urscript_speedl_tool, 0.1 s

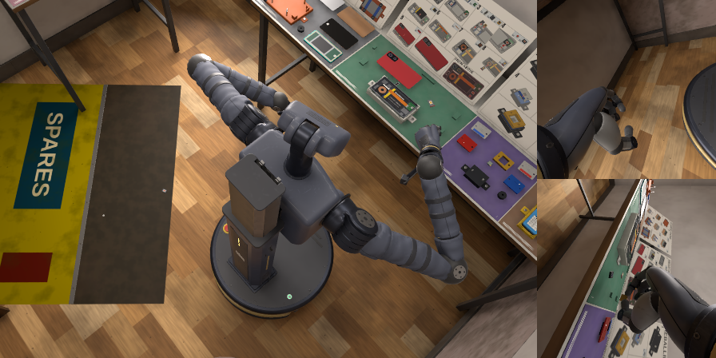R 598 1304 718, 72 59 36, -43 -3 90, 2, tips 19 33 107, 18 57 108, 7 44 67, -10 42 60, -21 41 54. L 193 1627 893, -1 99 -14, -100 0 5, 17, tips 17 -24 106, 17 -70 108, 6 -43 74, -10 -40 66, -21 -39 60. Base. Camera 2164, 3 92 40, 100 -4 0

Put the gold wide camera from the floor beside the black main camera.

speedl(in_tool([0.015, 0.003, 0.007, -0.26, -1.17, -0.10]), a=5) # right
rq_move(255) # right
set_thumb([0.000, 0.000, 0.000]) # right
set_index([0.000, 0.000, 0.000]) # right
set_middle([0.000, 0.000, 0.000]) # right
set_ring([0.000, 0.000, 0.000]) # right
set_little([0.000, 0.000, 0.000]) # right
speedl(in_tool([0.000, 0.000, 0.000, 0.00, 0.00, 0.00]), a=5) # left
rq_move(209) # left
set_thumb([0.000, 0.000, 0.000]) # left
set_index([0.000, 0.000, 0.000]) # left
set_middle([0.000, 0.000, 0.000]) # left
set_ring([0.000, 0.000, 0.000]) # left
set_little([0.000, 0.000, 0.000]) # left
set_base([0.000, 0.000, 0.00])
